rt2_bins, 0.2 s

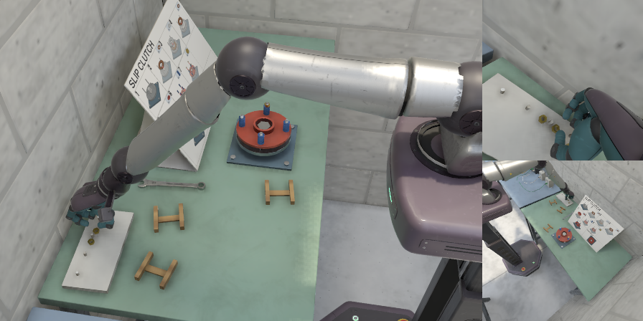R 758 23 891, 0 -1 -100, 100 3 0, 10, tips 18 29 106, 18 65 108, 7 43 74, -10 40 66, -22 39 59. Base. Camera 308 679 1875, 11 -68 -73, -99 -16 0

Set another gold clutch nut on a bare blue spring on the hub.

0 128 127 128 128 128 128 229 128 128 128 128 128 128 128 128 128 128 128 128 128 128 128 128 128 128
